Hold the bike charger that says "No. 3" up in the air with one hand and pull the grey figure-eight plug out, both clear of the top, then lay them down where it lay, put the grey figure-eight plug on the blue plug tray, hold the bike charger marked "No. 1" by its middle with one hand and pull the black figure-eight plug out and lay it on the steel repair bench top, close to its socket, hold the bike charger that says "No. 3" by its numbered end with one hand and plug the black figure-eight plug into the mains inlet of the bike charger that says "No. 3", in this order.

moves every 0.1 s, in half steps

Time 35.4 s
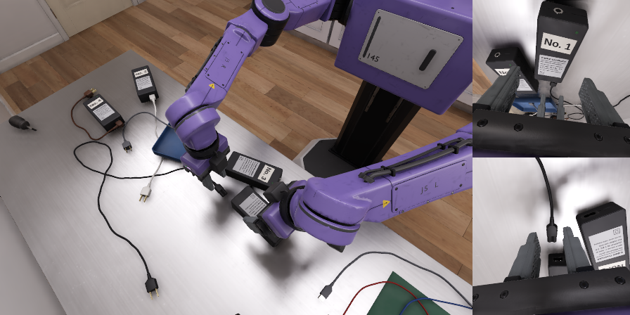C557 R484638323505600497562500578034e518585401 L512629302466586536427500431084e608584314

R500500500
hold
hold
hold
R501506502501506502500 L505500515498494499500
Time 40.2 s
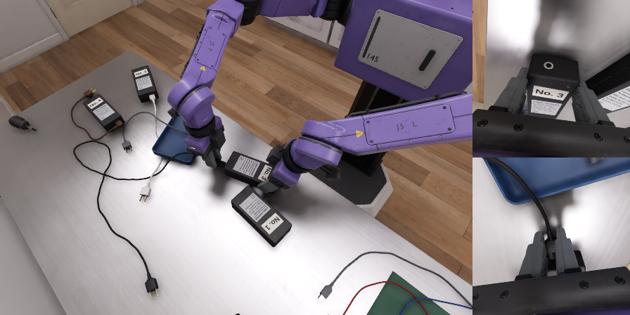C557 R482645341508600495544501590017e504584423 L517644328462591519456500410060e617567314

R518498490
R520500490
R519500492
R517500493
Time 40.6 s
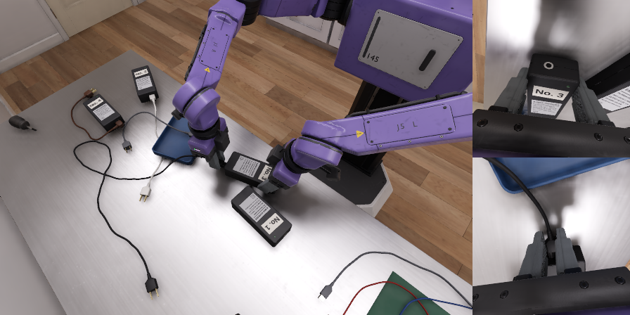C557 R485645340507600495544501590017e505584423 L517644327462591519456500410060e617567314

R515500494
hold
hold
hold
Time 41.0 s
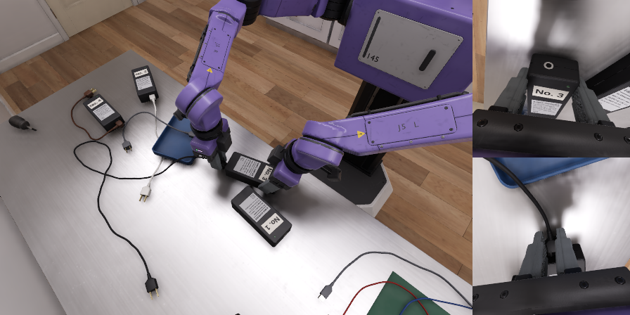C557 R486645339507600496544501590017e505584422 L517644327462591519456500410060e617567314

hold
R510500497
R513500494
R519500492
R524500489
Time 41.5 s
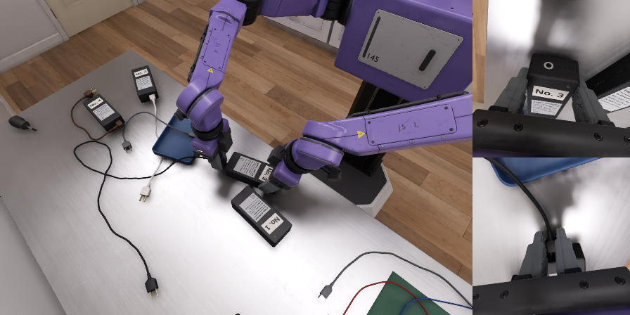C557 R486645339507600496544501590017e505584422 L517644327462591519456500410060e617567314

R528500488
R531502487
R535502485
R539502482
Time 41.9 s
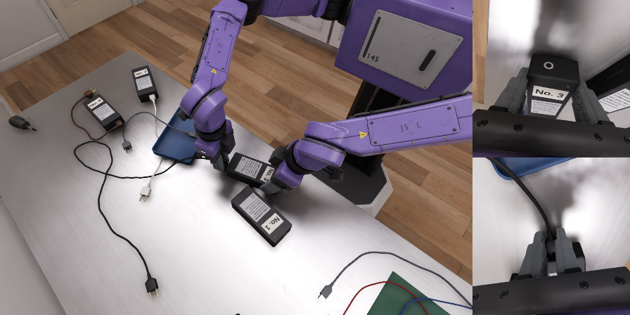C557 R488645339505600496545501589017e505583422 L518644327463591518456500410060e618566314

R539502482
R537502483
R531500487
R526500490
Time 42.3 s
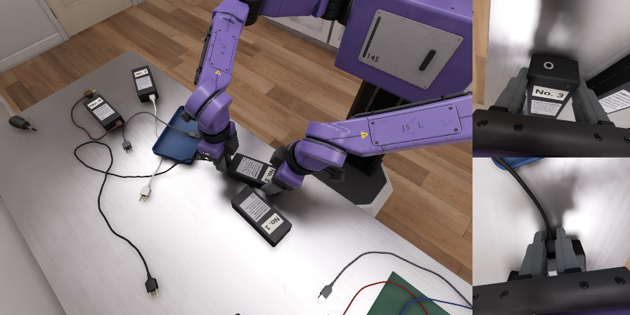C557 R489645338504600496545501589017e505583421 L519644326463591518456500410060e618566314

R513500496
R499500504
R488500510 L484500511
R483500511
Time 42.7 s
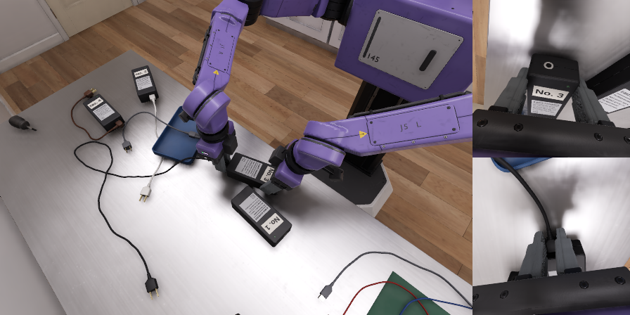C557 R488645338506600496544501590017e505583422 L518644327463591518456500410060e617566314

R486500508
hold
hold
hold
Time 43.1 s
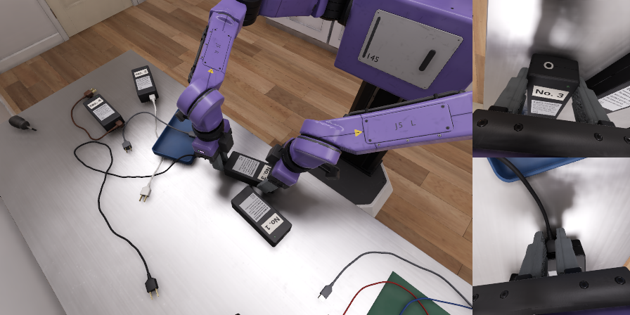C557 R487645339508600496544501590017e505584422 L516644328463591518456500410060e616567315

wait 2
R498500501498500501510
R500500500
R502498499500500500517
R502492499
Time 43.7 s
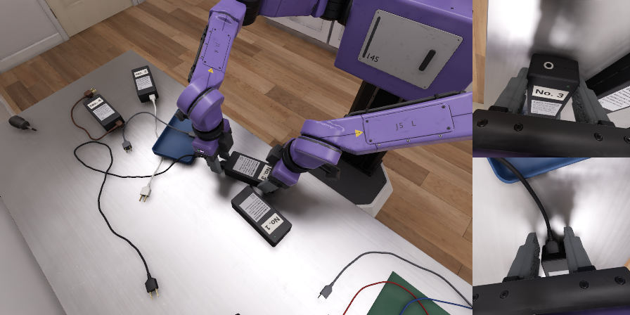C557 R487645339508600495544501590036e505584423 L516644328463591518456500410060e617567315

R500482500 L502496499501500502511
R499462498500502500500 L504486499
R503444491497504497514 L505470496
R521440465491512490500 L513444494
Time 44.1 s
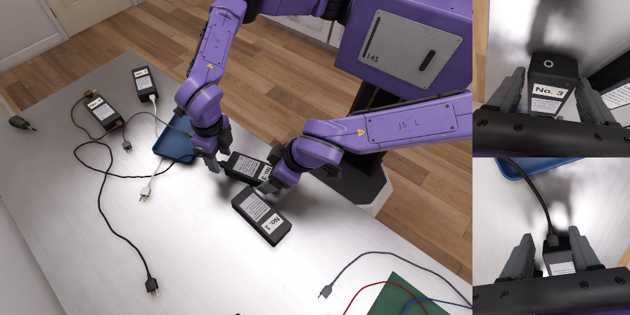C557 R487640339508600495544501590050e505582422 L517642327462591519456500410071e618566314

R542446438486520479516 L522418489
R564458406479528471500 L537400483
R579468387477534465516 L551392475
R587474376475536464500 L566392468e577458486
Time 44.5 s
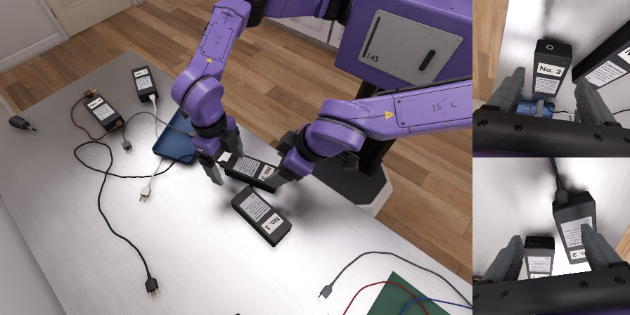C557 R493633328518597486554502584080e508582415 L521630325462590518456500410071e625559314

R585474377475536464507 L573398466e580464483
R571478396476530469500 L564420469
R554482421482524476500 L548446478
R530490454487514485500 L526472488
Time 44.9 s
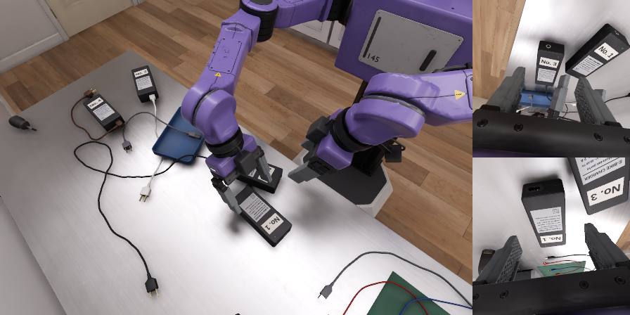C557 R507629308532589468570500571089e513587406 L532613320461590519456500410071e637554311

hold
L502496499
hold
hold
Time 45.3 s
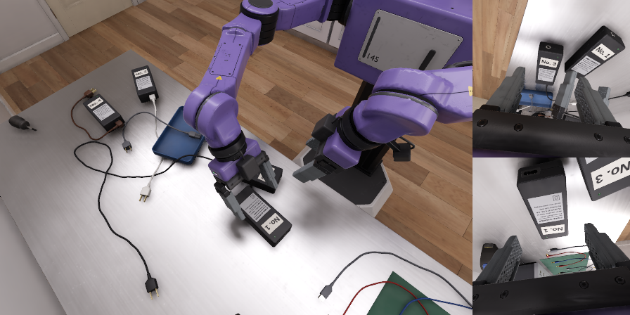C557 R509628305534587464573500569089e513588405 L533612319462591519456500410071e638553311

R503512497
R507526494
R510548491
R513562488
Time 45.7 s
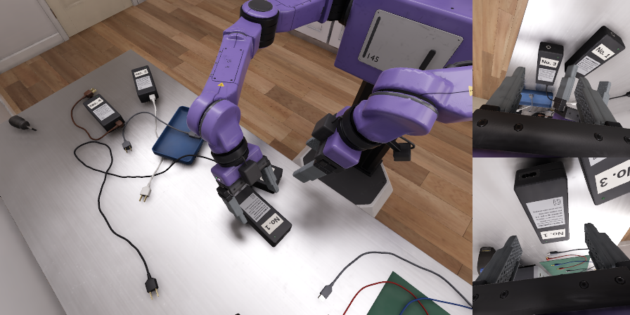C557 R510633304534587464572500569089e513589405 L534612319462591519456500410071e638553311

R513566486
R513558488
R508542491
R505528494
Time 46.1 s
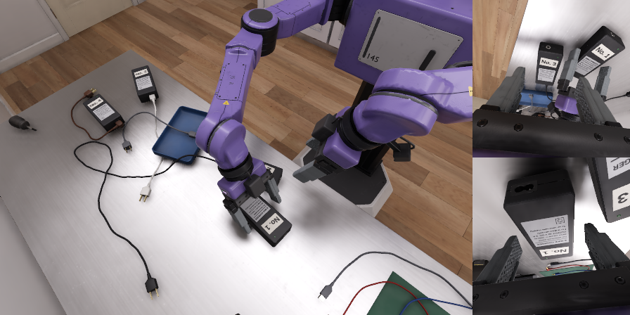C557 R512642302534587464572500569089e514594404 L534612319462591519456500410071e638553311

hold
hold
hold
hold
R502500499500500500460
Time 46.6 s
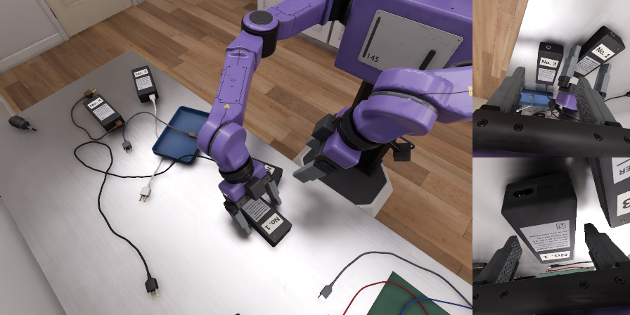C557 R512643302534587464572500569089e514595403 L534612319462591519456500410071e638553311

R500500500500500500460
R500500500500500500460
R500500500500500500460
R500500500500500500490
R500500500500500500490
R498496501500502500490
R494490500500504500500
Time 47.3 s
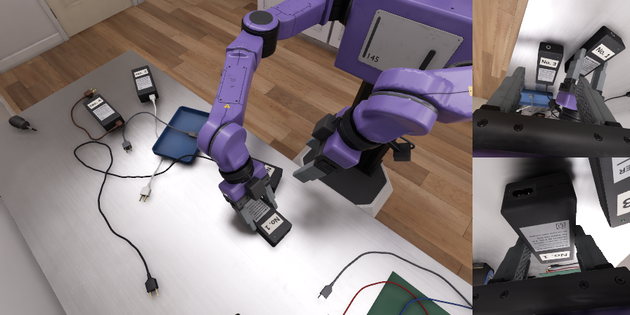C557 R512643302534587464573500569060e514595403 L534612319462591519456500410071e638553311

R480482496500512500500
R460478493500522500500
R442480488500532500500
R427486486500540500500
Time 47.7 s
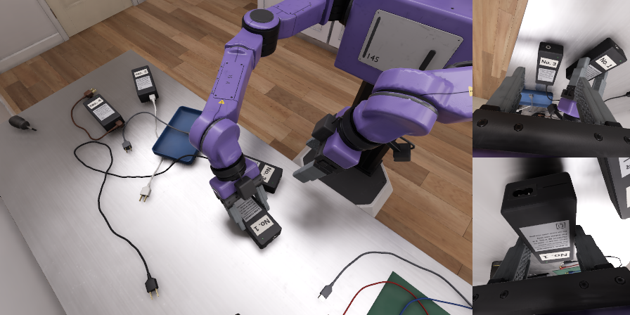C557 R505641301529587460581500559060e515594403 L534612319462591519456500410071e638553311

R421492486500542500500
R421496486500544500500
R432502489498538501500
R452510491498528501500
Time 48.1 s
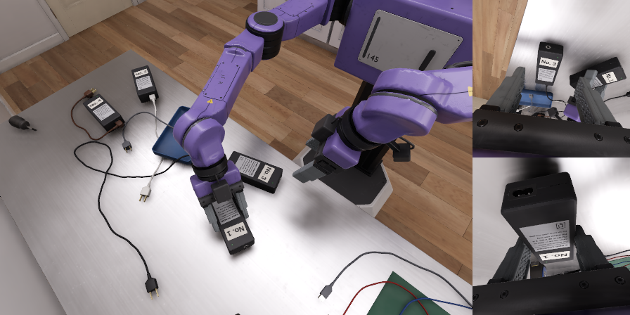C557 R493641298519587454592500539060e517594400 L533612319462591519456500410071e638553311

R470514496498516501500
R485514498
R496510499
hold
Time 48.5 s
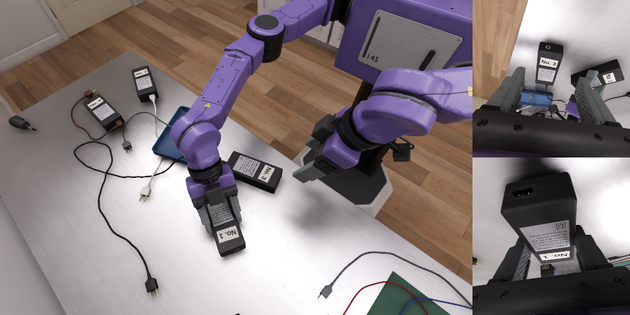C557 R490643298517587453594500534060e518596399 L533612319462591519456500410071e638553311

hold
R500498500500500500500
hold
hold
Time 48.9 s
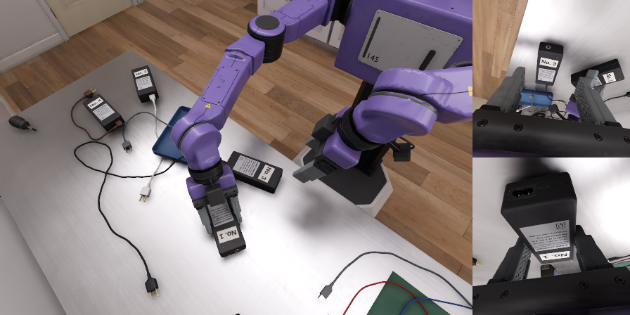C557 R490643298517587453594500534060e518596399 L533612319462591519456500410071e638553311

hold
R502500501500500500524
hold
R501500502
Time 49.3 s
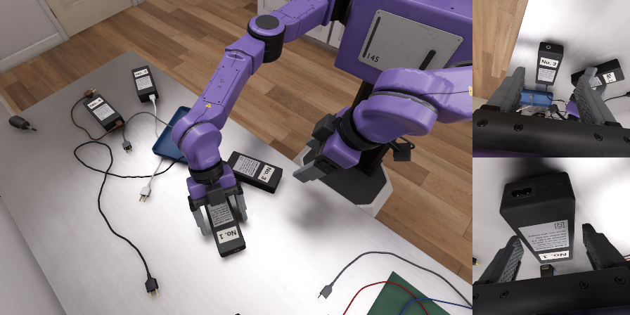C557 R490643298517587453594500534084e518596399 L534612319462591519456500410071e638553311

hold
R500498500
R501490502
R498478507
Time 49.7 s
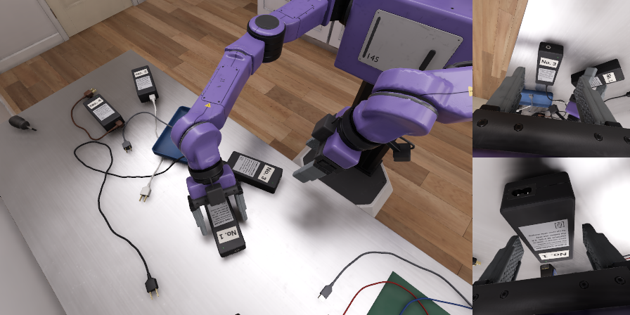C557 R490643298517587453594500534084e518596399 L533612319462591519456500410071e638553311

R495454512
R495432518
R500412527
R507402538
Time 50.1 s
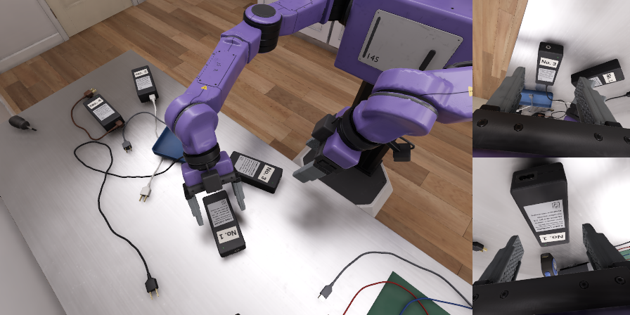C557 R490632301517587453594500534084e515591402 L533612319462591519456500410071e638553311

R518398547
R527400550
R530418543
R526440532
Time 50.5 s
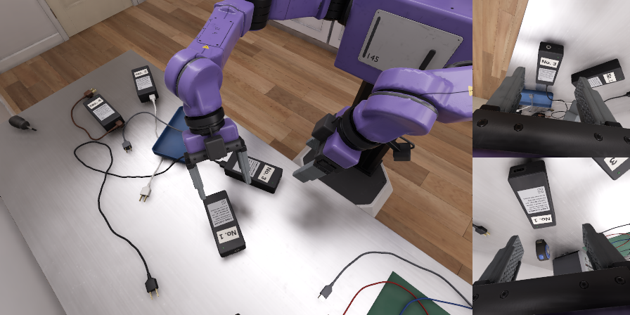C557 R494616309516587453594501534084e510582413 L534612319462591519456500410071e638553311

R516466518
L500500500
hold
hold
hold
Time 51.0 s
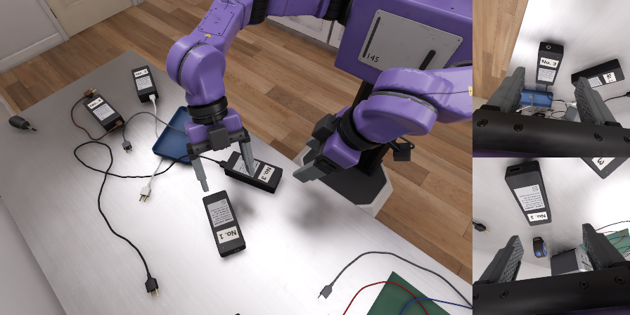C557 R495613310517587453594500534084e509580415 L534612319462591519456500410071e638553311

hold
hold
R501500502
hold
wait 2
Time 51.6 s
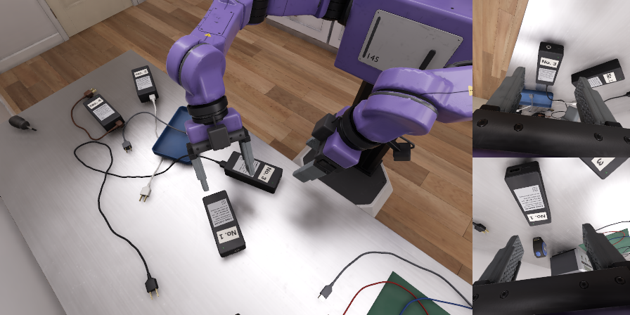C557 R495613310517587453594500534084e509580415 L534612319462591519456500410071e638553311

hold
hold
hold
hold
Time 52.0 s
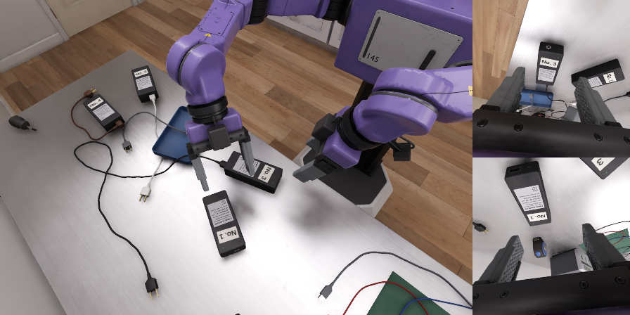C557 R495613310517587453594500534084e509580415 L534612319462591519456500410071e638553311

done
